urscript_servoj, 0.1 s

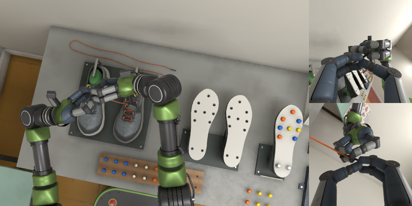R joints -17 41 77 47 -88 -100, 620 170 428, -33 94 -10, -59 -12 80, 0, tips 0 -4 129, 12 4 132, -12 2 131. L joints 17 12 93 124 -90 52, 618 156 402, 63 -77 11, -59 -38 72, 0, tips 0 4 130, 12 -4 132, -12 -2 131. Torso joints 674. Base. Camera 489 -66 1452, 13 4 -99, 19 -98 -1
servoj([-0.2941, 0.7195, 1.3498, 0.8127, -1.5431, -1.7468]) # right
rq_move(255) # right
set_thumb([0.000, -0.004, 0.129]) # right
set_index([0.012, 0.004, 0.132]) # right
set_middle([-0.012, 0.002, 0.131]) # right
servoj([0.2947, 0.2081, 1.6203, 2.1718, -1.5678, 0.9113]) # left
rq_move(255) # left
set_thumb([0.000, 0.004, 0.130]) # left
set_index([0.012, -0.004, 0.132]) # left
set_middle([-0.012, -0.002, 0.131]) # left
set_torso([0.674])
set_base([0.000, 0.000, 0.0000])

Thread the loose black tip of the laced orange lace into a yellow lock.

servoj([-0.2941, 0.7190, 1.3497, 0.8132, -1.5421, -1.7474]) # right
set_thumb([0.000, -0.004, 0.128]) # right
set_index([0.012, 0.003, 0.130]) # right
set_middle([-0.012, 0.003, 0.130]) # right
servoj([0.2946, 0.2074, 1.6221, 2.1713, -1.5672, 0.9121]) # left
set_thumb([0.000, -0.001, 0.127]) # left
set_index([0.012, 0.002, 0.129]) # left
set_middle([-0.012, 0.002, 0.129]) # left
set_base([0.000, 0.000, 0.0001])
